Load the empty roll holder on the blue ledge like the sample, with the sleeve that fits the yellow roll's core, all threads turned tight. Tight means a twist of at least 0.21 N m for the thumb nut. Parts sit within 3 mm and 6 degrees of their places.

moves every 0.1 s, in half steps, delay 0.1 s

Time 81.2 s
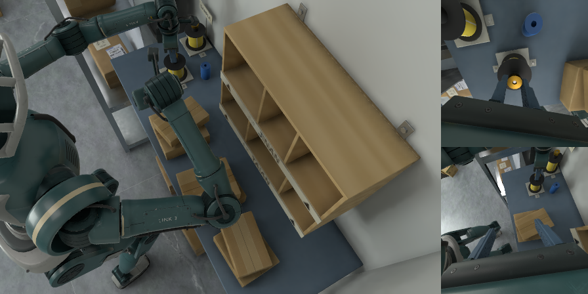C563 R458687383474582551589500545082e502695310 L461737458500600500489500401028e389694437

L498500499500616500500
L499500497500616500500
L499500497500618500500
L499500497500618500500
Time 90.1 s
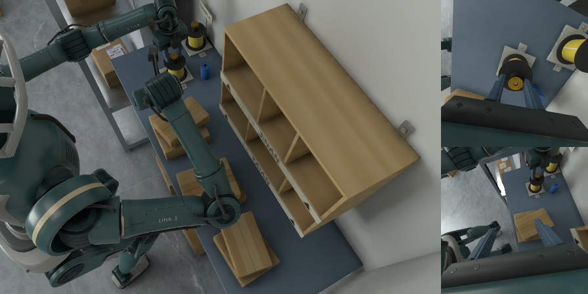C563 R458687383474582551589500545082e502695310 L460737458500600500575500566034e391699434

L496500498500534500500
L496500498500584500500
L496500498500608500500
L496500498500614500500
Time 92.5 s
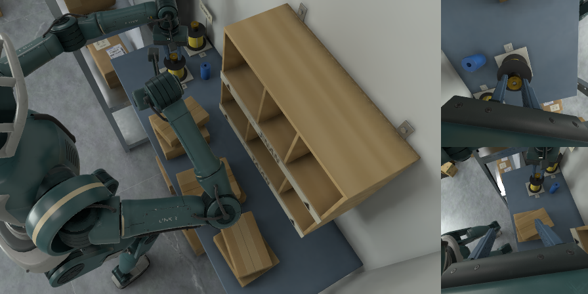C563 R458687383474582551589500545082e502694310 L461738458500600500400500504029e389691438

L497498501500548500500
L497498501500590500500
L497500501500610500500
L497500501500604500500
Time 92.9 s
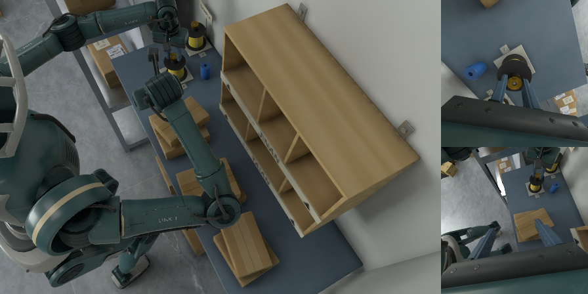C563 R458687382474582551589500545082e502694310 L461738458500600500410500543028e389690438

L497500501500566500500
L499500502500526500500
L499500502500506500500
hold
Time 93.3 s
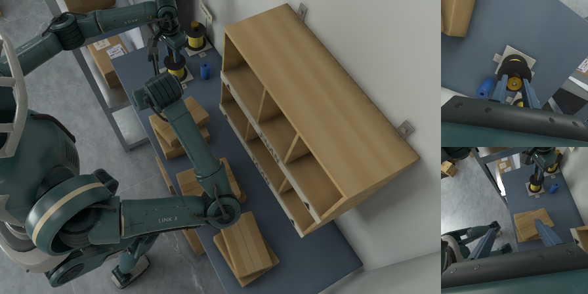C563 R458687382474582551589500545082e502694310 L461738458500600500433500574029e389690438

hold
L499500502500502500515
hold
hold
hold
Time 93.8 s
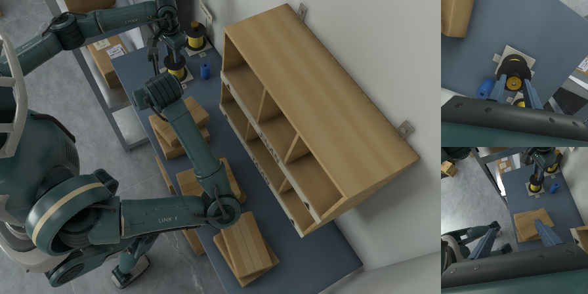C563 R458687383474582551589500545082e502694310 L460738458500600500433500575039e389690438

L501492498
L501480498
L501464498500492500500
L500454500500480500500
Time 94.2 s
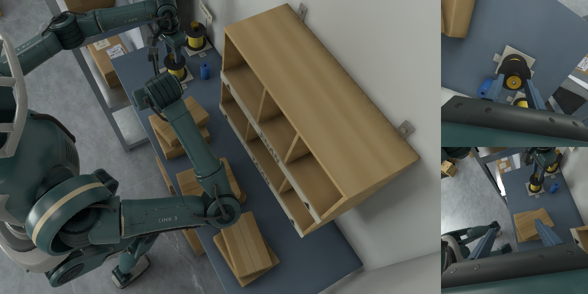C563 R458687383474582551589500545082e502694310 L460736458500600500434500575044e389689438

L500454500500470500526
L500462500500466500500
L500470500500466500500e504492497
L500476500500466500500e504494497
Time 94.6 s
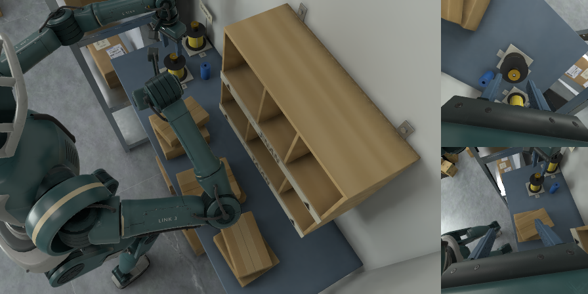C563 R458687383474582551589500545082e502695310 L460726458500600500419500558061e389684438

L500478500500464500500e504494497
L500476500500464500500
L500480500500466500500
L500480500500470500500
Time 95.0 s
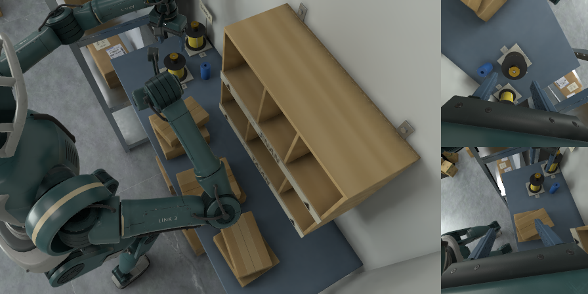C563 R458687383474582551589500545082e502694310 L460721458500600500407500536070e390682438

L500486500500478500500
L500494500500488500500
hold
hold
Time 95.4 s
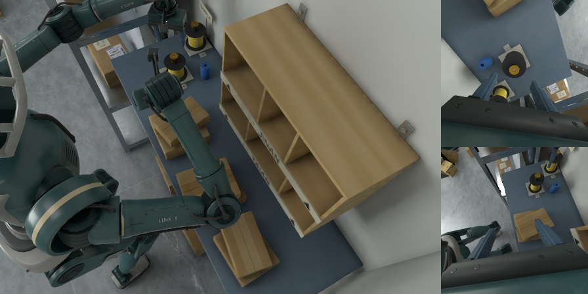C563 R458687382474582551589500545082e502694310 L460719458500600500403500523070e390681437

hold
hold
hold
L500502500
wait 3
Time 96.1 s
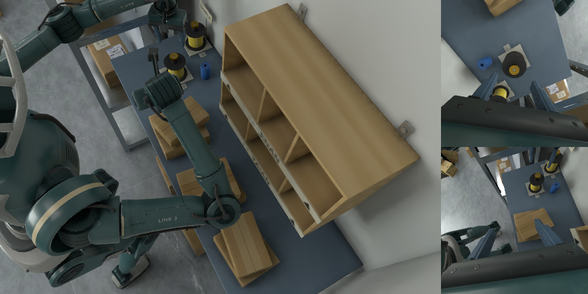C563 R458687383474582551589500545082e502694310 L460719458500600500403500523070e390681437

hold
hold
hold
hold
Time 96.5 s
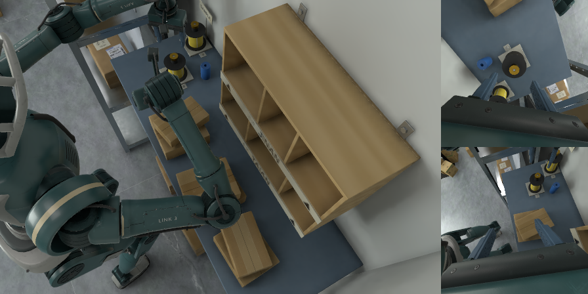C563 R458687383474582551589500545082e502694310 L460719458500600500403500523070e390682437

hold
hold
hold
hold
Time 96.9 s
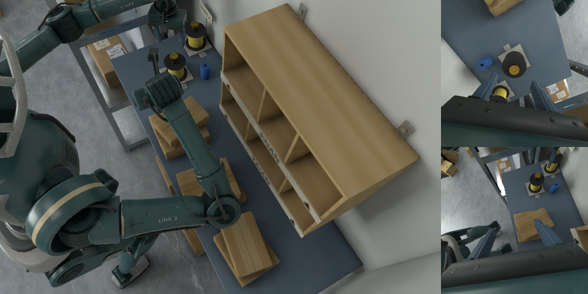C563 R458687383474582551589500545082e502694310 L460719458500600500403500523070e390682437

done
